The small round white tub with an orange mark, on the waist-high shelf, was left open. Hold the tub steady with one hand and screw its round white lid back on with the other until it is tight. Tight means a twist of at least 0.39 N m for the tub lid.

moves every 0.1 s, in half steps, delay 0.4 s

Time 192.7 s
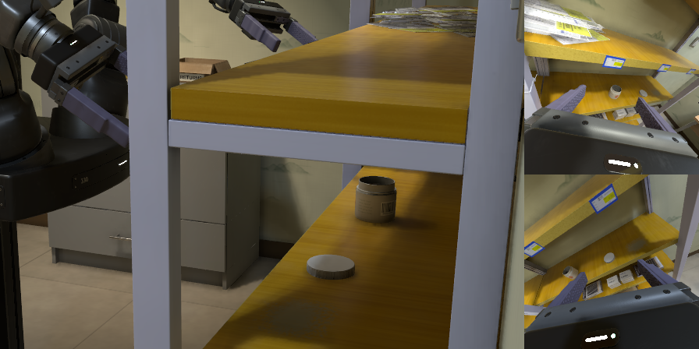C515 R461550506582555482462528412110e361468574 L515538623557541429427487433110e407479708

hold
R511508500499500502500 L503508491
R525522501498498506500 L509524476499500497500
R532528499497496508500 L511532470499500496500
R528524499497498508500 L511528474501500496500e550524531
R523520500498498506500 L511520481501500496500e551532536
R523520500498498506500 L504524478503502499500e541506504
R525520501498498506500 L501530475e524454441
R522520497498498506500 L507528475501500498500e518440415
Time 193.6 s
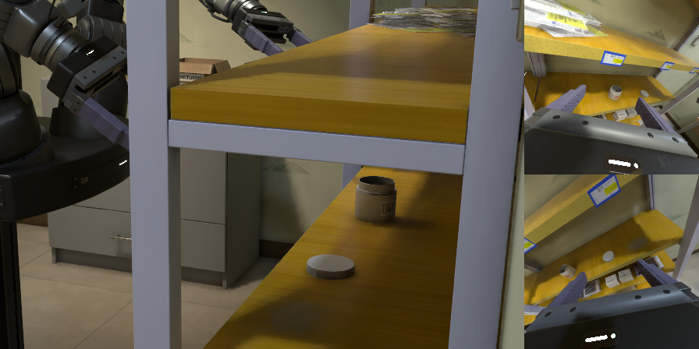C515 R467555506579558483463525411110e363468568 L517543618558540429427488433110e414482712

R533530497497498508500 L513536464499500496500
R556548499495496513500 L519554447500502494500
R571560498494494517500 L526570435501502492500
R575564498494494517500 L529576432501500492500
R573562499494494517500 L526576433502500494500
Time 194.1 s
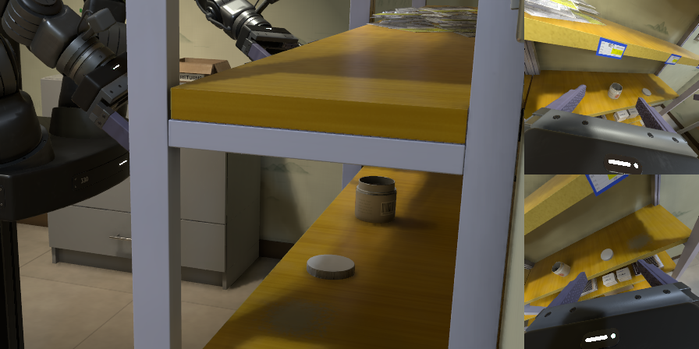C515 R474561506576563483463521410110e367467560 L519551611558540429426490434110e424478705

R572560501492494516500 L524574434500500494500
R572558501491494518500 L522574434501502492500
R573560499493496519500 L522576434501502492500
R564552500495496515500 L517568440
R549540501496496511500 L513552454499500496500
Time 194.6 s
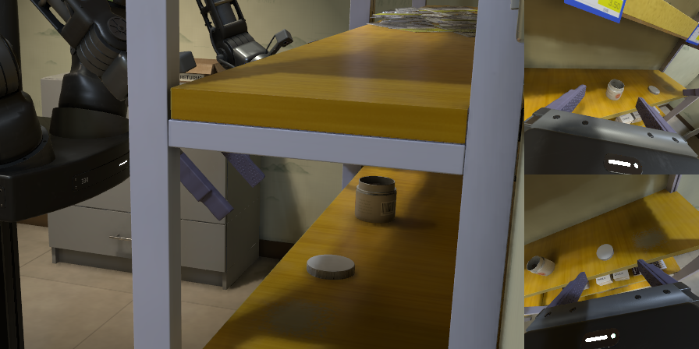C515 R493578506567573484466510407110e384472537 L527570593559537429425495435110e444471661

R530522500495498507500 L506528472
L500510489
hold
hold
hold
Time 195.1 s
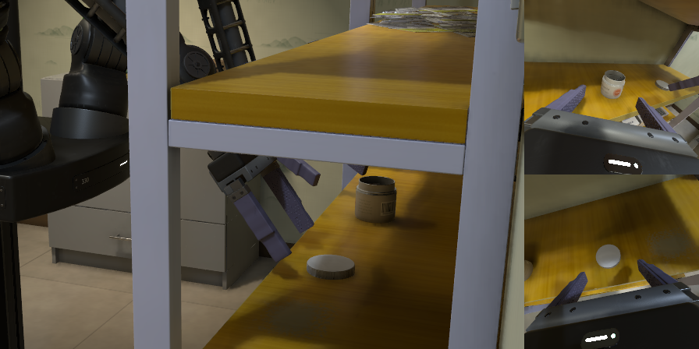C515 R510593506556581482469501405110e404484523 L533588578561534428424500435110e458486633

hold
L499498502
R497496501 L499496504
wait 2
L499498502
hold
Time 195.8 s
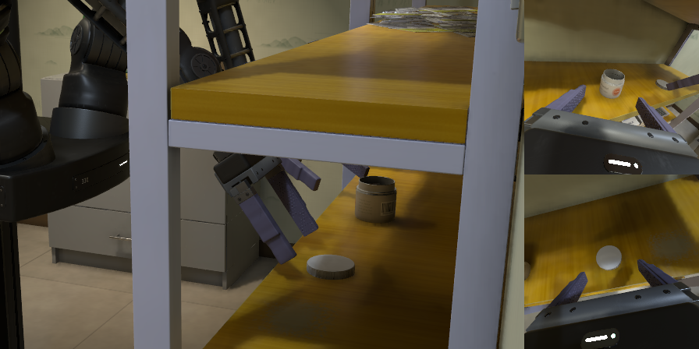C515 R511593506556581481469500405110e406485523 L533588577561534428424500435110e459487631

R501498503500500500470 L500498500500500500470
R508500501 L508504490
R516504497 L518508479
R526508492 L529516468
R535510491 L537520458e513534469
R535512491 L538520454e512536466
R530512494 L535518455
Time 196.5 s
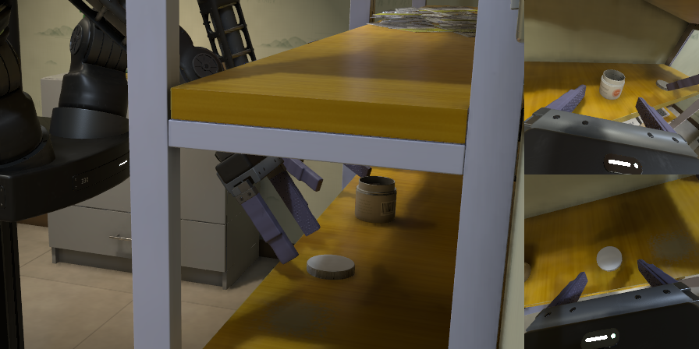C515 R512593506556581482469500405110e407486523 L534589576561534428424500435107e459487631

R521510495 L530516464
R513510498 L523512472
R506508500 L516508480
R504504499500500500478 L511506487500500500474
L506502494
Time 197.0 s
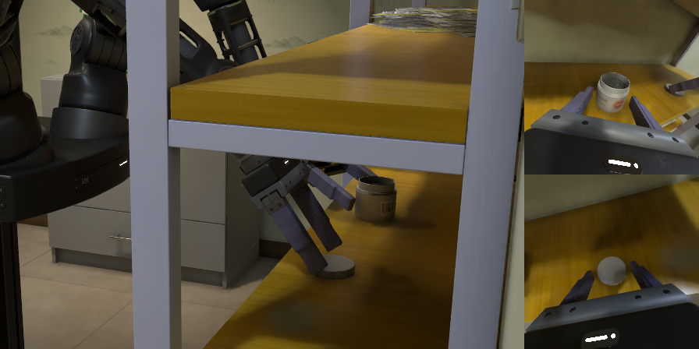C515 R521597503556581482469500405080e413492520 L544594564561534428424500435080e463496624

R500500500
L499498502
R499498502 L499498502
hold
hold
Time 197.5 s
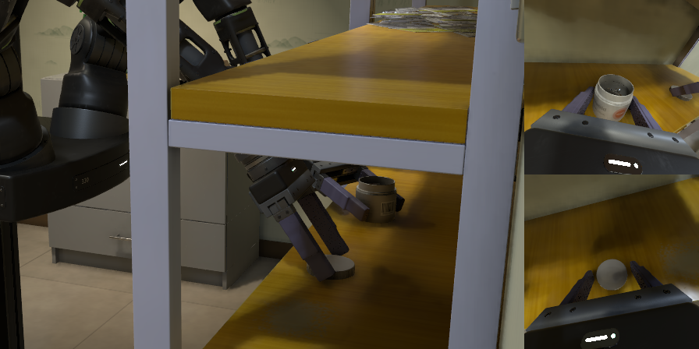C515 R523599502555581482469500405079e416494519 L548597559561534428424500435072e465501621

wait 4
R499498504
hold
hold
hold
R494488504 L496492505
R488478510500498500500 L493486508
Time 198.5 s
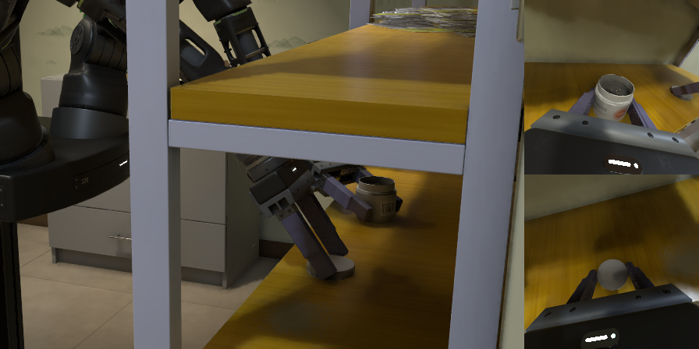C515 R523599502555581482469500405064e416494519 L548597559561534428424500435065e465501621

R477474528500486500500 L482482508500504500500
R466478547500476500500 L471480511500510500500
R462486558500470500500 L456486510500514500500
R463494565500466500500 L448494509500518500500e497488509
R463496565500464500500 L444498507500520500500
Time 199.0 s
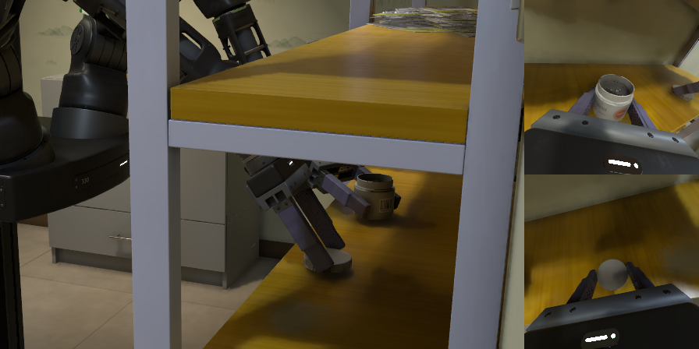C515 R521596504556581483471500404064e414493519 L547595560560534428423500436065e464499622

R463494567502464501500 L444498507498522499500
R463490567502464501500 L442498509498522499500
R463486567502464501500 L442498509500520500500
R461482567500464500500 L442498509500520500500
R461478567501464498500 L442500509500522500500e500496506
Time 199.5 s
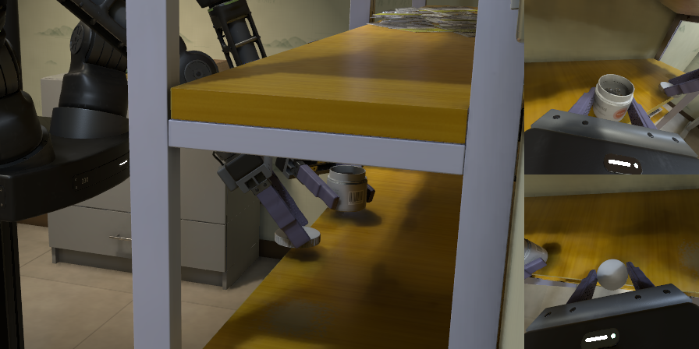C515 R511593520559581500501499400064e404488518 L534593562549535420415500448065e463494626

R463474565502464501500 L443500509500522500500e501498504
R463474565502464501500 L443502509500520500500e501498504
R461474567502464501500 L443504509500520500500
R461474567502466501500 L443506509500522500500e512502515
R462474565500466500500 L443508511500522500500e518502526
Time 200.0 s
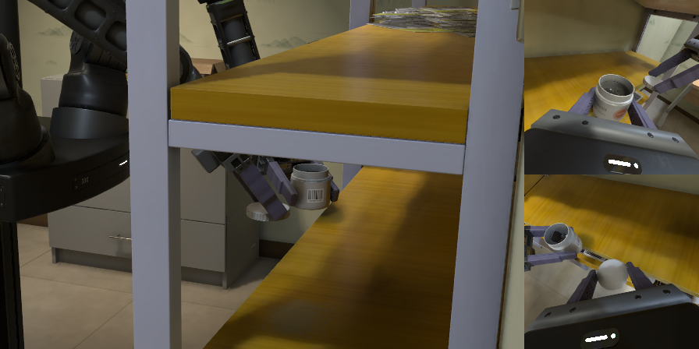C515 R501589538556581519534499406064e392490513 L518593564532535412406500466065e463492629

R462476563500466500500 L443508509499520502500e520502528
R468480552502472501500 L454506509499516502500e517502523
R478484537502480501500 L468506507500512500500e514504516
R489492519500488500500 L482502504
hold
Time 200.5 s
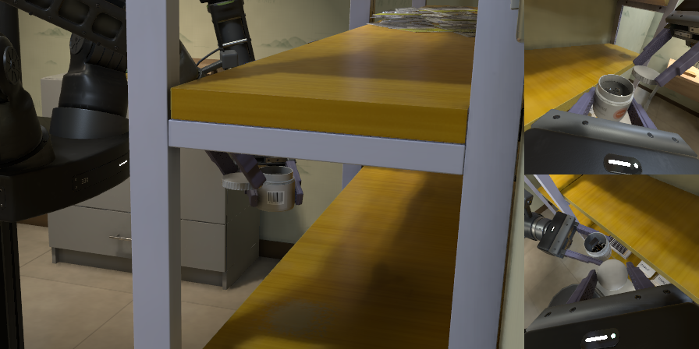C515 R490582555546581536562499422064e384495508 L503595566515535407401500484065e465492632

L497498501
R497498501
hold
R501498504
R512500513506500494500
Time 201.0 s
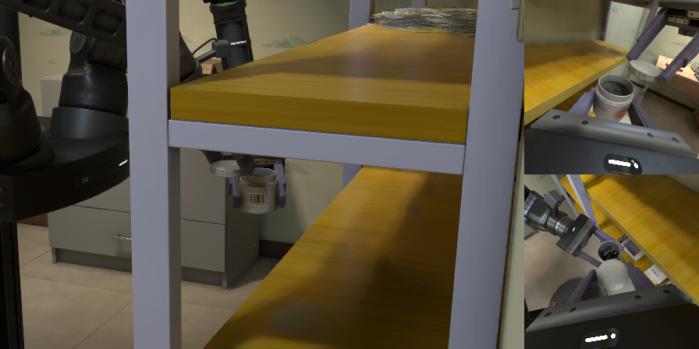C515 R486579561541581542572500431064e382499506 L497596567508535407400500491065e467492636

R523504523513500488500
R530506534516500486500
R534508540514500486500
R532506535508502490500
R524504528
R518500521
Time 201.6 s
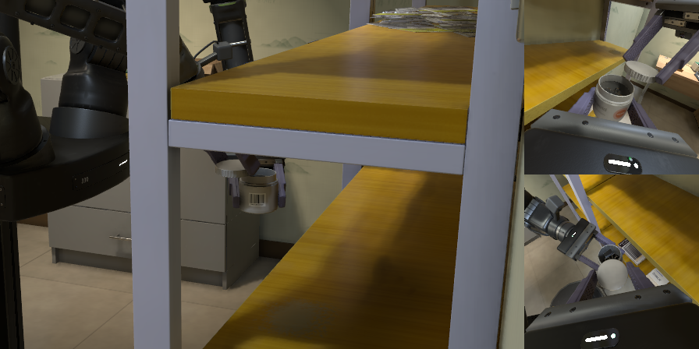C515 R489580564544577546572500431064e384502504 L497596567508535407400500491065e467492636

R513500517497500501500
R507502511494500506500
R502504505487500512500
R501506504486500514500
R499506502487500512500
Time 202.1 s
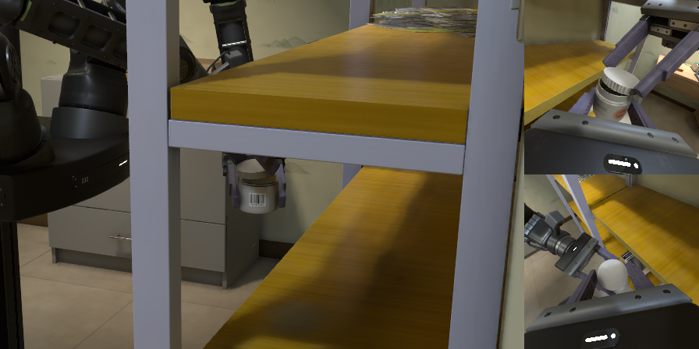C515 R497582572549571551572500430064e392505503 L497596567508535407400500491065e467492636

R498504499
R496502499
hold
R497500501 L499498502498500499500
R497500501499500502500
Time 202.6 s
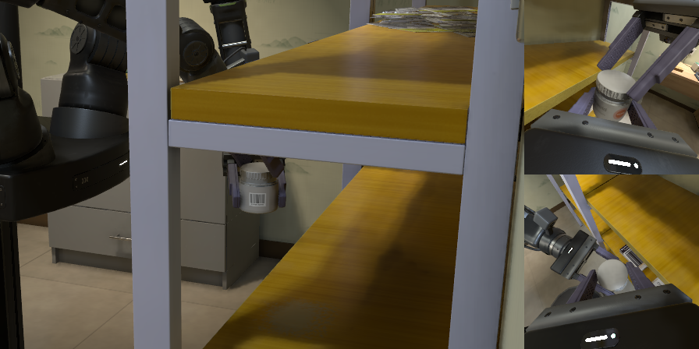C515 R498583573542580543572500430064e399498508 L497596567508534407400500491065e467492636

hold
L499498502
R497500501500500500515
hold
R497498501
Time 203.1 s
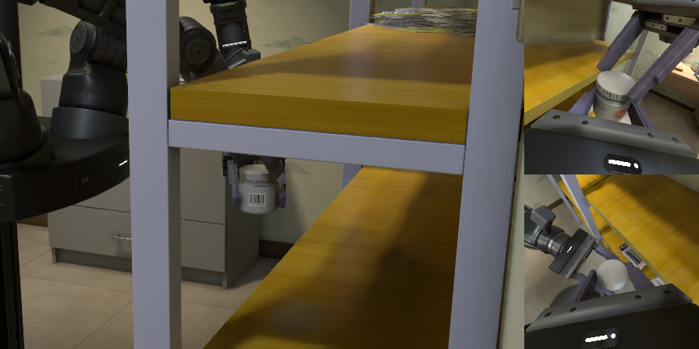C515 R498584573541581542572500430064e400498509 L497596567508535406400500491065e467492636

hold
hold
hold
R499498502497500501500
R497500501490498511500
R497502501481500518500
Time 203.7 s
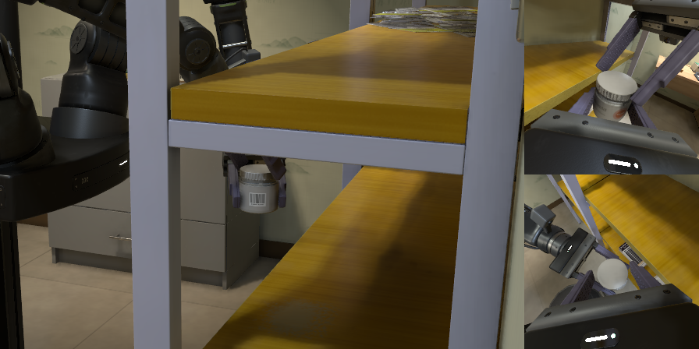C515 R498584573541581542572500430079e399498509 L497596567508534406400500491065e468492636

R498502499477500522500
R496500499477500523500
R496500499477500523500
R496500499475500523500
R494500498475500523500
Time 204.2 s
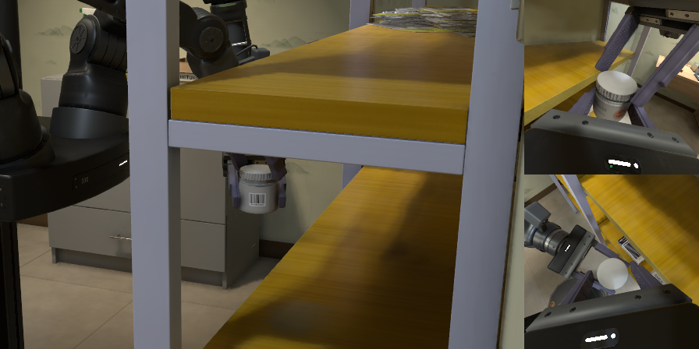C515 R498584573533588534572500430079e404495512 L497596567508534406400500491065e468492636

R496498499475500523500
R496498499475500523500
R496500499477492522500
R496500499485456512500e530502528
R498498499495414502500e508494518
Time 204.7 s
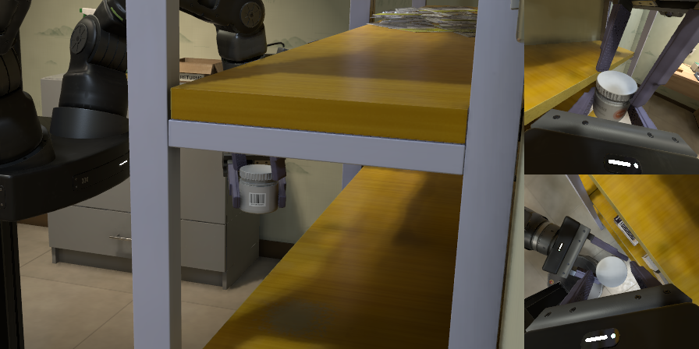C515 R497585572512598513572500431079e417494520 L497596567508534406400500491065e468492636

R497498501498396499500e501498503
R497498501500392500500e503502499
R498500499500392500500e501502498
R498500499500392500500e500502500
R497498501500392500500e501504498
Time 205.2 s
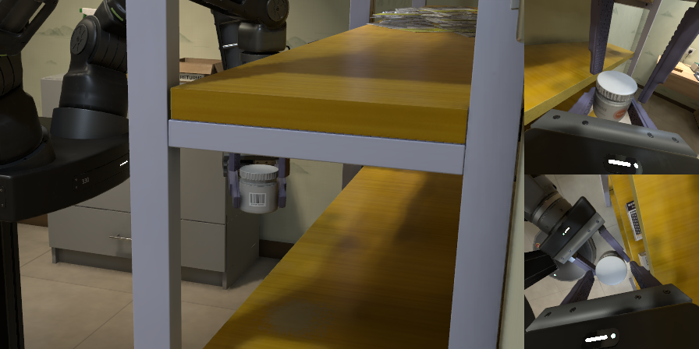C515 R497585572500600500595500468079e427495528 L497596567508534406400500491065e467492636

R499498502500398500500e503504497
R497498501500436500500
R497498501500478500500
hold
hold
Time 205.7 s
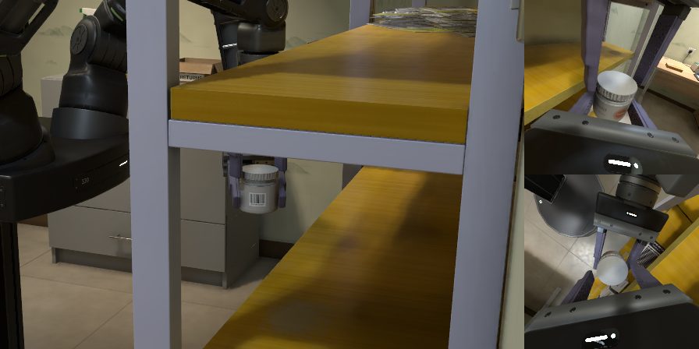C515 R497585572500600500577500564079e427495528 L497596567508534406400500491065e467492636

R499500504500500500479
R496500505
R496500505
R497500501500504500500
R499500502500516500500
R499500502500534500500
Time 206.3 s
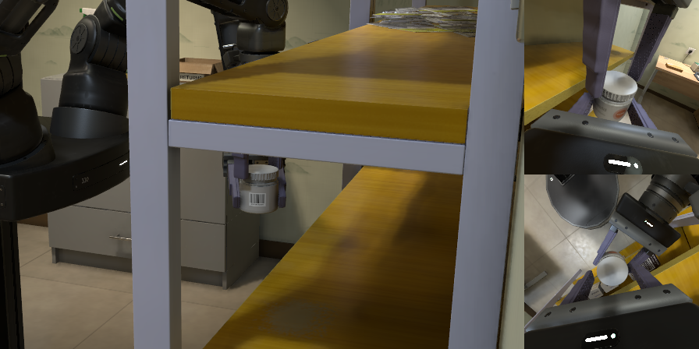C515 R497585572500600500564500577079e428495528 L497596567508534406400500491065e468492636

R498500499500564500500
R498500499500588500500
R498500499500598500500
R497500501500600500500
R496500501500598500500
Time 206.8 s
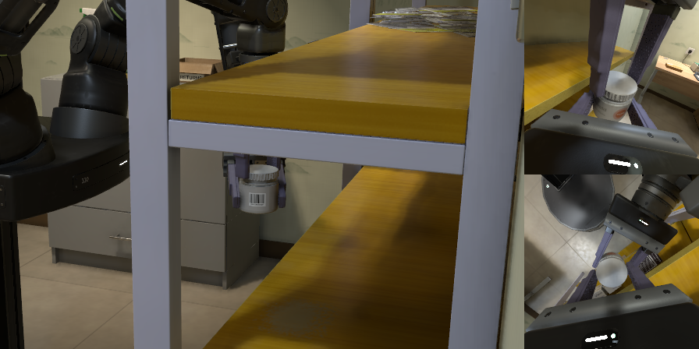C515 R496585572500600500573500568064e428495528 L497596567508534406400500492065e468492636

R496500499500598500500
R496500499499600502500
R496500501499600502500
R496500501499600502500
R496500501501600503500
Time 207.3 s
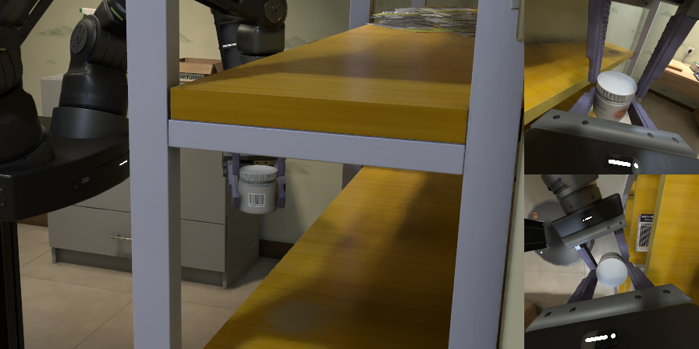C515 R497586572501600500599499486064e426490532 L497597567508534406400500492065e467492636

R494500500502600501500
R493500502502600501500
R495500502501600503500
R495500502501598503500e500490523
R495500502502598501500
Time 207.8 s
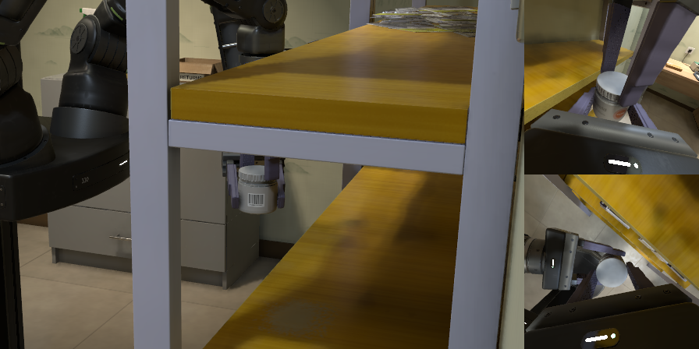C515 R497586572501600500547499412064e426486537 L497597567507535407400500492065e467492636

R494500504502600501500
R494500504502600501500
R494500504502600501500
R494500504503600499500
R496500505503598499500
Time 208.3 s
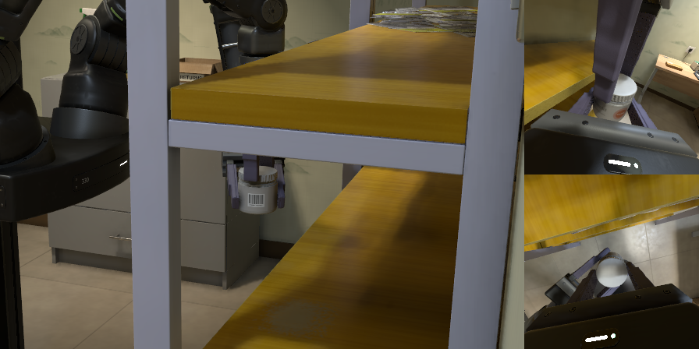C515 R497586572501600499456499410064e425483543 L497597567508535407400500492065e467492636

R496500505503598499500
R496500505503598499500e501498504
R496500505503586499500
R497500503502572501500
R499500504500556500500
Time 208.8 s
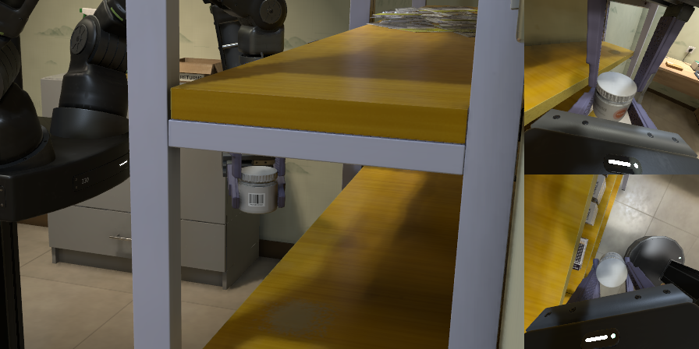C515 R497586572500600499401500483064e424481548 L497597567508534406400501492065e467492636

R499500504501540498500
R497500503501522498500
R497500503
hold
hold
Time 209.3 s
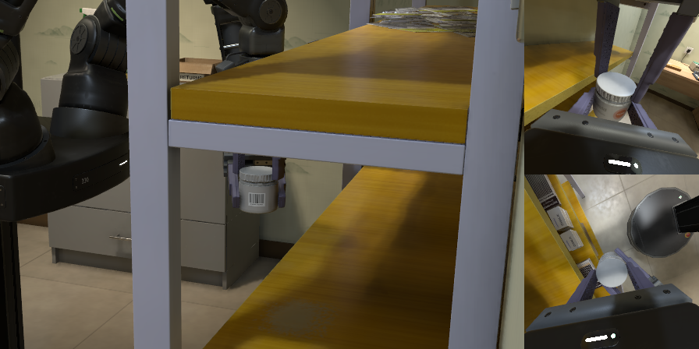C515 R496586572500600499415500553064e424480550 L497596567507534406400500493065e468492636

R497500503502504501526
hold
hold
hold
hold
hold
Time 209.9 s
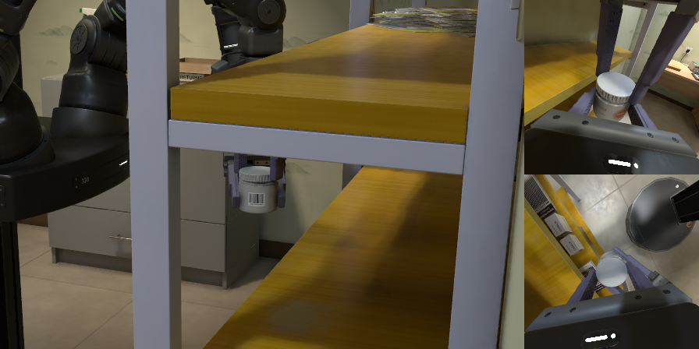C515 R496586572500600500420500560064e424480550 L497596567506534406400500493065e468492636

hold
hold
R500490500
R500476500
R491464490498500495500
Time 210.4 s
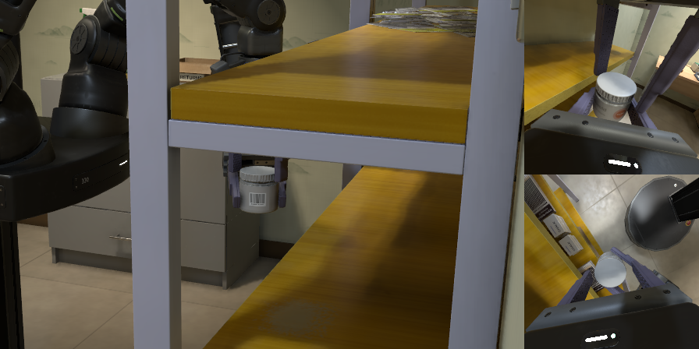C515 R496586572500600500421500561090e424480550 L497596567508534406400500491065e467492636

R477458470494500487500
R466460452493500478500 L507496498500496500500
R459472438491500473500 L527492497500490500500
R455480430489500471500 L551488493500482500500
R453480430490500469500 L574486489500474500500
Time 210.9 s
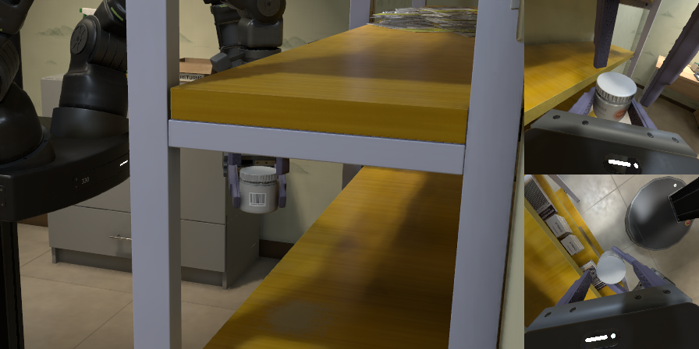C515 R496582571501600500421501561090e421478550 L497596567508534406400500491065e468492636

R453480430490500469500 L588486487501468498500
R453480430489500471500 L591490490501466498500e494502487
R458482440490500475500 L591494490500466500500e497508480
R468484454492500480500 L591498488500466500500e499512478
R480490472494500487500 L591500488500466500500e500514477
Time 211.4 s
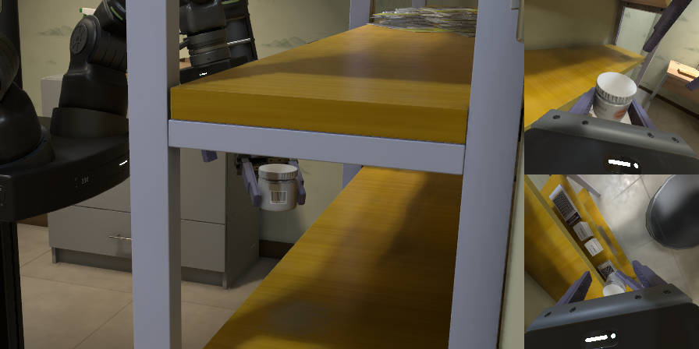C515 R485574555527596492424526560090e393470545 L508594565520534408402500479065e467492637

R490496488 L591500490500466500500e499518472
L580502491500470500500
R499498502500500500500 L561510490501476498500
L539512493501484498500
L518510496
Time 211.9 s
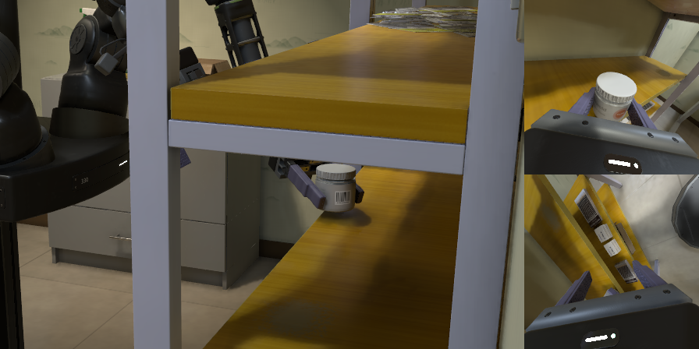C515 R476570540547587485432547557090e370470545 L533594562547534418413500450065e467494632

L504506499
hold
L497500501
hold
hold
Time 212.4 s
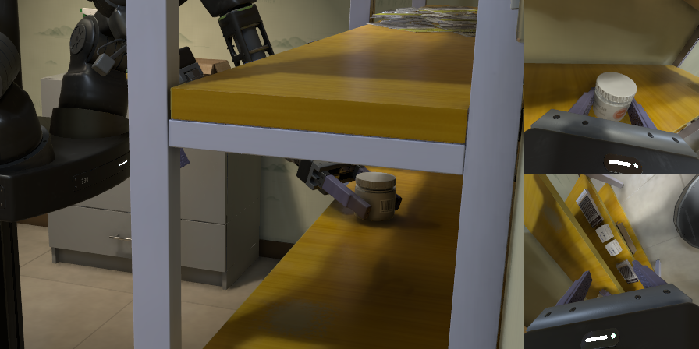C515 R476570540548587485433547557090e369470545 L548596559561534428424500435065e468500626

L497500501500500500525
hold
hold
hold
hold
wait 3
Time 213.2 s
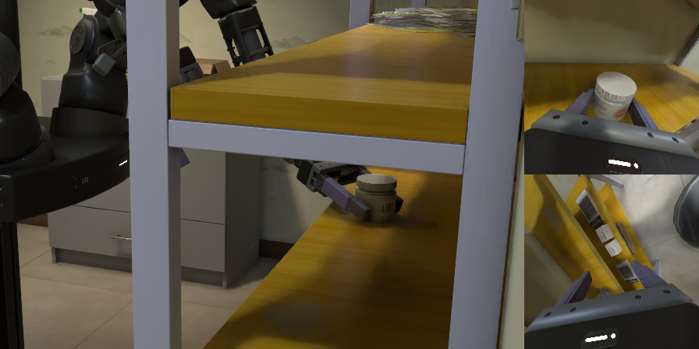C515 R476570540547587485433547557090e369470545 L548597559561534428424500435075e468500626

L495496509
L484492522
L469486538
L456480552
L448480562503500503500
L443478569506500506500
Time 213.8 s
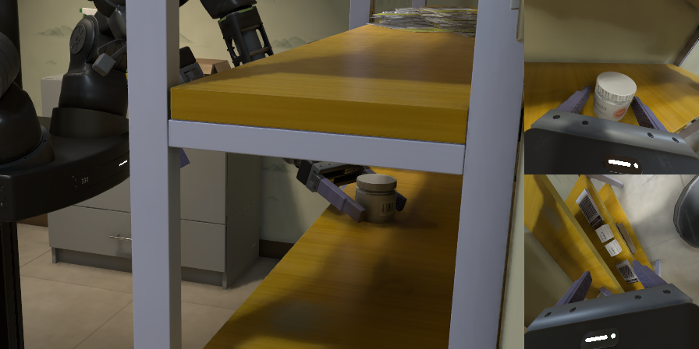C515 R476570540547587485433547557090e369470545 L548597560561534428424500435090e468500626

L440476572508502507500
L439478574510502508500e461444554
L445480565510500508500
L456484550508500507500
L473490535506500506500
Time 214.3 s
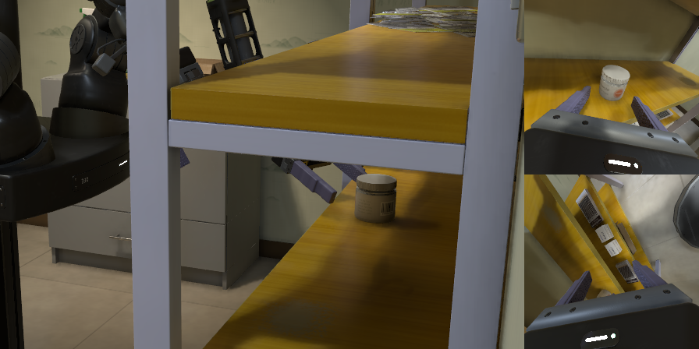C515 R476570540547587485433547557090e369470545 L536592574560537429424500435090e464489635

L488496515
hold
hold
hold
hold
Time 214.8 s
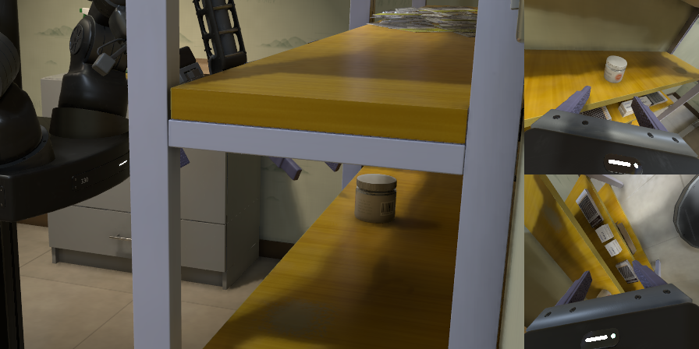C515 R476570540547587485433547557090e370470545 L523588589557547432424500435090e455478648

hold
hold
hold
hold
hold
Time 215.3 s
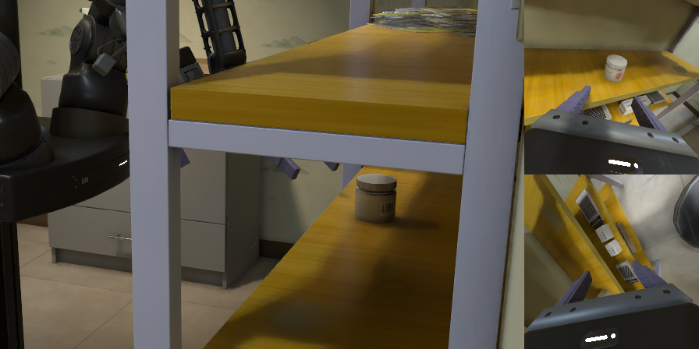C515 R476570540547587485433547557090e370470545 L523588589557547433424500435090e455477648

hold
hold
hold
hold
hold
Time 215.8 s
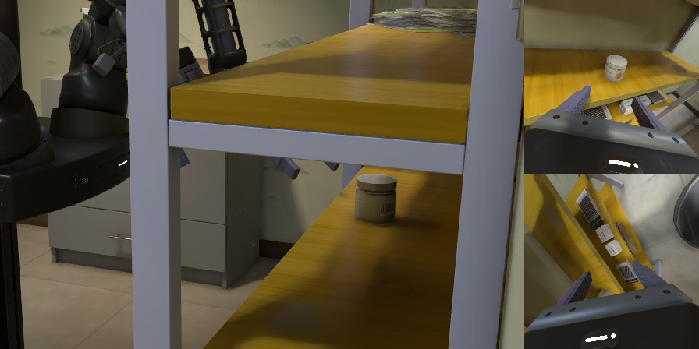C515 R476570540547587485433547557090e370470545 L523588589557547433424500435090e455477648

done
